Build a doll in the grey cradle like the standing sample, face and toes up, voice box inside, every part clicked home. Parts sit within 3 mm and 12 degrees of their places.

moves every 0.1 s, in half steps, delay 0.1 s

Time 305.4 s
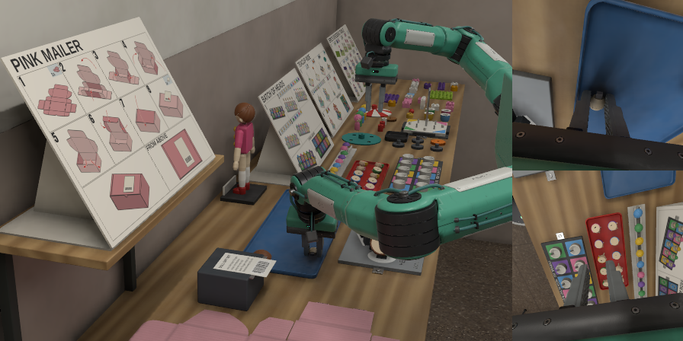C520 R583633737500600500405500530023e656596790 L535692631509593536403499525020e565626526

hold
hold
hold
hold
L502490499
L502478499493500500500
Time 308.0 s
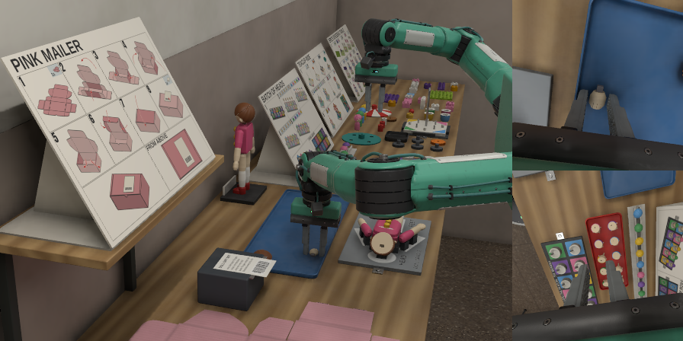C520 R583633737500600500405500530023e656596790 L536693632500600500403500526027e558616544

hold
hold
hold
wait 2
L506482501
L510464508501498502500e499478506
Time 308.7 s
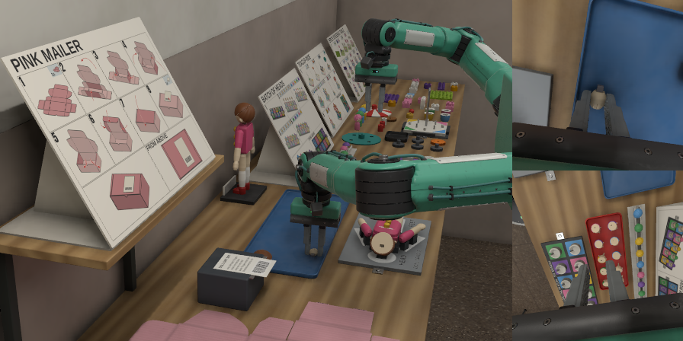C520 R583633737500600500405500530023e656596790 L536692633500600500403500526019e558616544

L532456534499490503500e494472528
Re497498499 L555458562498482501500e486478552
L574464583499478498500e487484571
L579464591499474498500e488480584
L583468594500474500500
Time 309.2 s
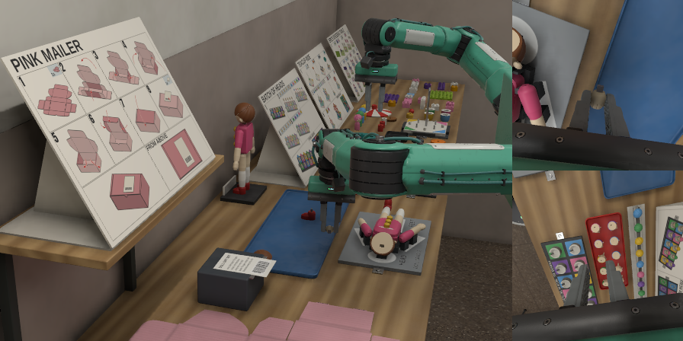C520 R583633737500600500405500530023e656596790 L550682649500600499400500510019e556609558

L581468590500474500500
L571486578502478499500
L555506562502482499500
L533524536
L515534512500496500500e501514523
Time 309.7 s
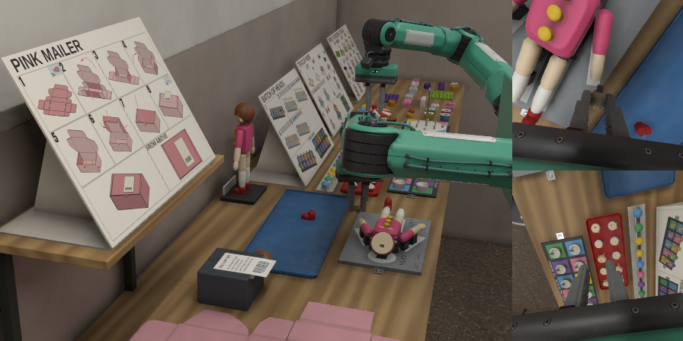C520 R583633737500600500405500530023e656596790 L566681668500600499400500492019e556610577

L504524499e500510507
hold
hold
hold
hold
L499502496
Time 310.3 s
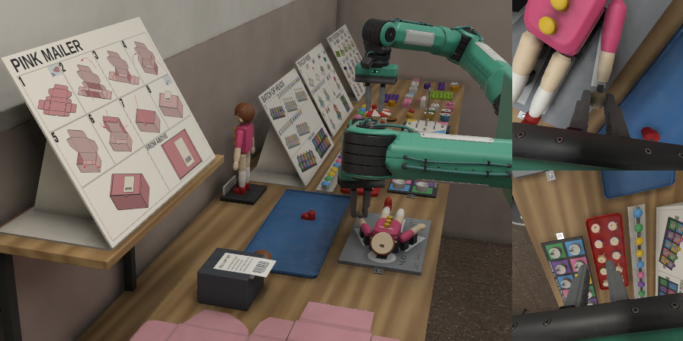C520 R583633737500600500405500530023e656596790 L567684668500600499400500492019e556611577

L500506493497498499500
L501506490
L502500489
L503498486
L503498483
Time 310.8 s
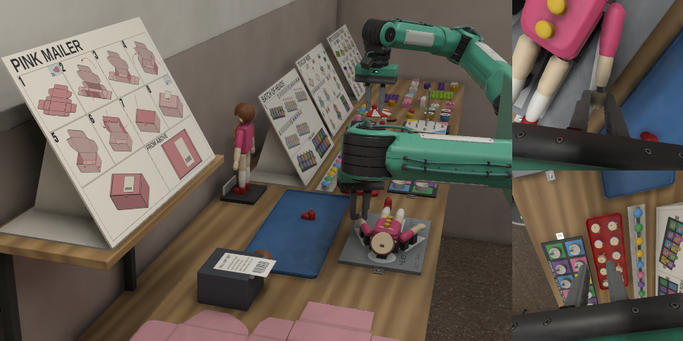C520 R583633737500600500405500530023e656596790 L567685666501600498400501491019e555611576

L504500481
L504500481
L504500481
L505500478
hold
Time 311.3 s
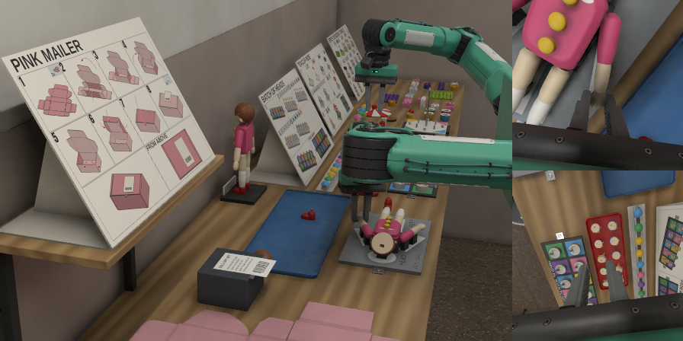C520 R583633738500600500405500530023e656596790 L567685663500600499400500490019e555611572

hold
L502502482
hold
hold
L503502486
L502500492496502501500
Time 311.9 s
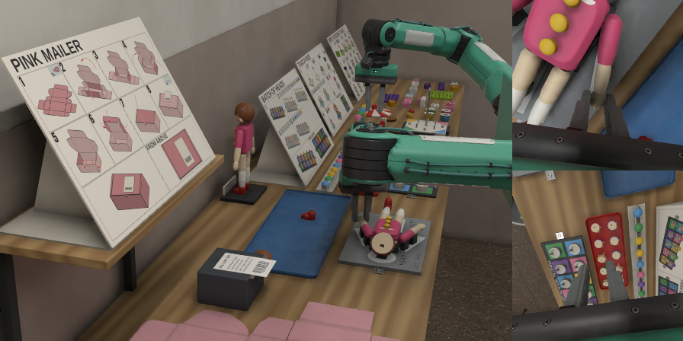C520 R583633738500600500405500530023e656596790 L567685663500600500400500490019e555611572

L503498498
L503498501497504499500
L503498501
L502498499498502501510
L502498499498502501505
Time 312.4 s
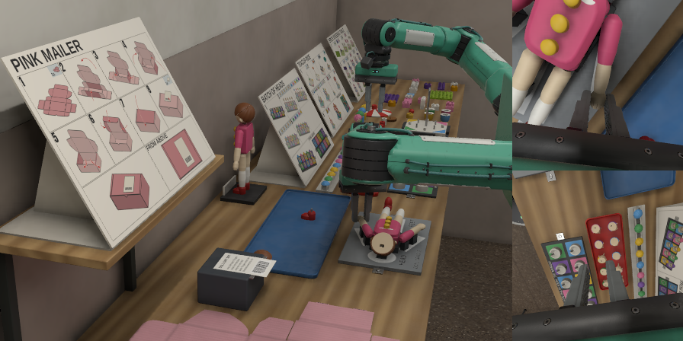C520 R583633737500600500404500530023e656596790 L567685664501600499400500491020e555612573

hold
L502498499500500500500
hold
hold
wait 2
L502498499500500500476
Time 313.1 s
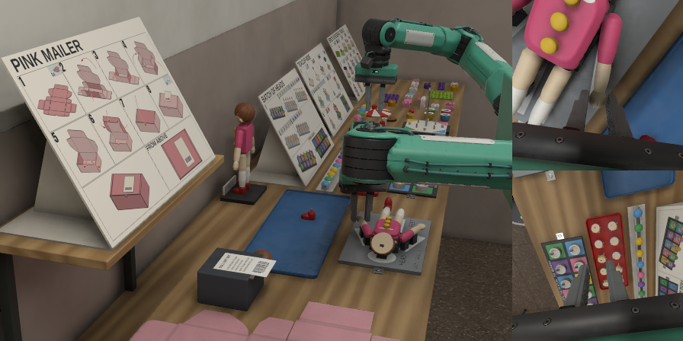C520 R583633737500600500405500530023e656596790 L567685664500600498400500492024e555611574

hold
hold
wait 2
L501498502500502500500
L501498502500504500500
hold
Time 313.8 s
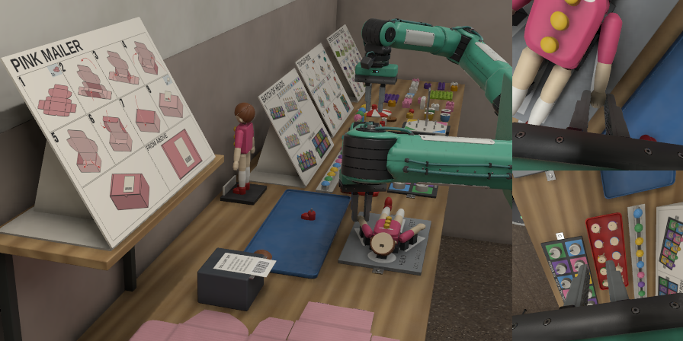C520 R583633737500600500405500530023e656596790 L567685664500600498400500493019e555611575

L502498499501500502510
L501498497501500502504
L501498497500500500500
hold
hold
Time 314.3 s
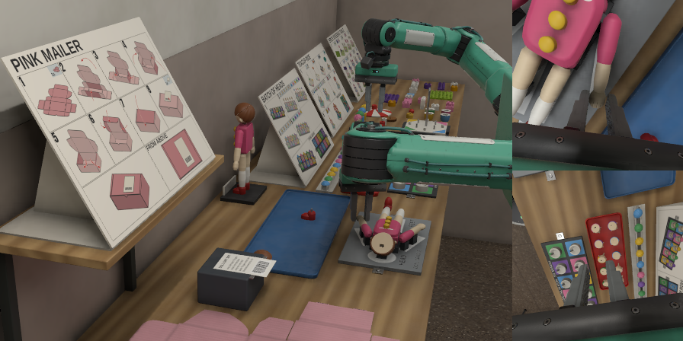C520 R583633737500600500405500530023e656596790 L567685664500600498400500493023e555611575

hold
L502482499
L497464502500502500500e501478502
L469462518498510501500e503478522
L439474538496518501500e504490543
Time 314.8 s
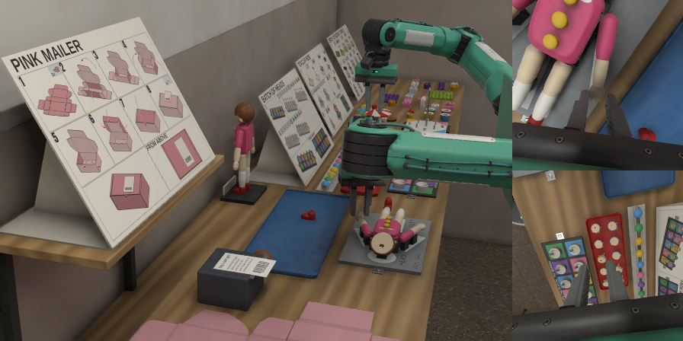C520 R583633737500600500405500530023e656596790 L564680666500600498400500496023e556608576

L414494554493524500500e507506569
L401510560491528501500e511518579
L403518559492528503500e516522586
L414520552494524502523e519524583
L439522535497516502500
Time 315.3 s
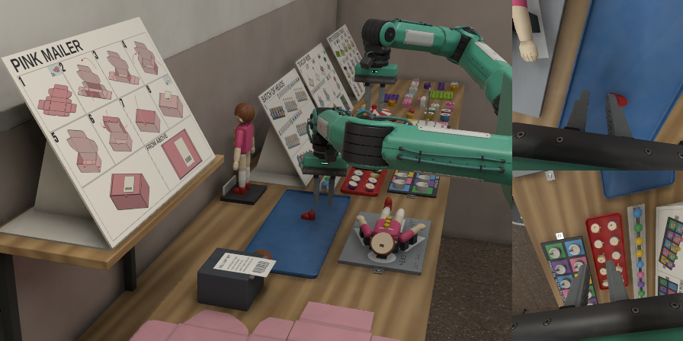C520 R583633737500600500405500530023e656596790 L541682681499600491402501519023e559612595

L466522518498510504500
L487514506
L497504499
hold
hold
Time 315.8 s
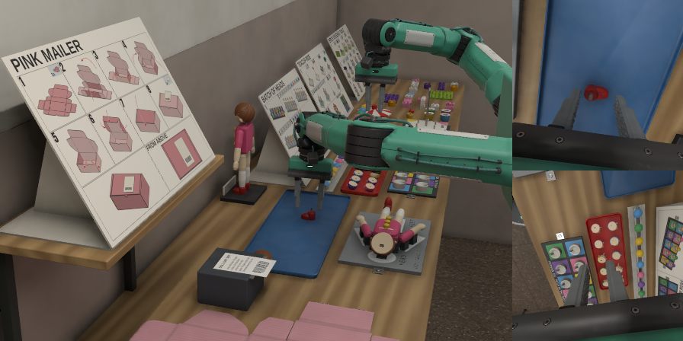C520 R583633737500600500404500530023e656596790 L536685684497599490403500523046e560614600

L502498499
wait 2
L502514496
L502528496501502497500
L501536494
L501530494
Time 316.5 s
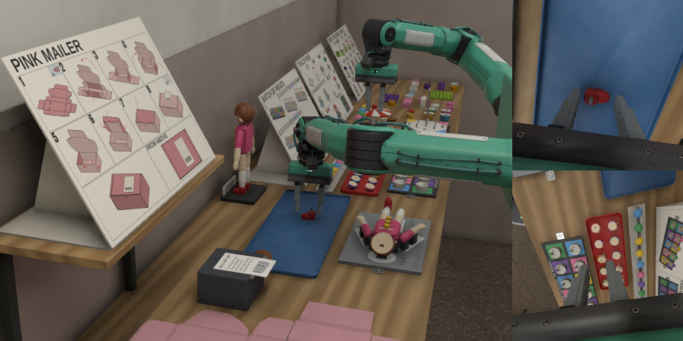C520 R583633737500600500405500530023e656596790 L536690684499600490403501524046e560618600

L502518496
hold
hold
L501498497500500500460
L501498497500500500460
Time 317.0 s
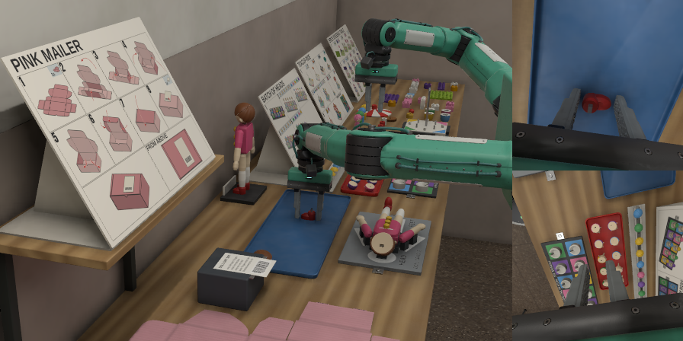C520 R583633737500600500405500530023e656596790 L536693683498600490403501524045e560619600

L503498498500500500460
L503498498500500500490
L502498499500500500490
L501498497500500500490
hold
hold
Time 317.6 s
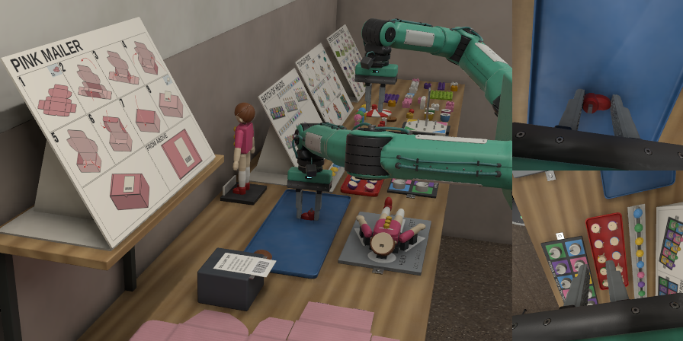C520 R583633737500600500405500530023e656596790 L536693683499599490403501524036e560619600

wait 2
L503486498
L508474494
L525472483e495476477
L539480472
L535498472
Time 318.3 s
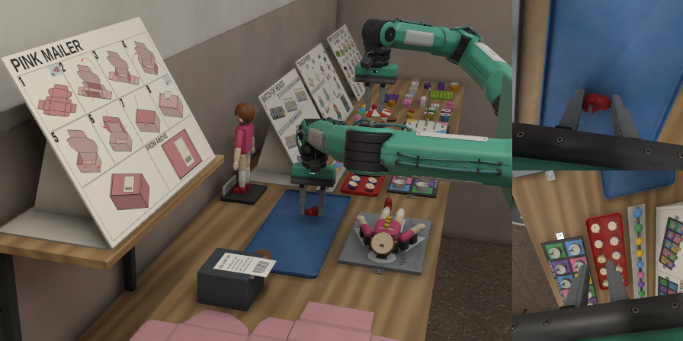C520 R583633737500600500405500530023e656596790 L540688681498599490403501524036e559615596

L522514483
L510514493
hold
hold
hold
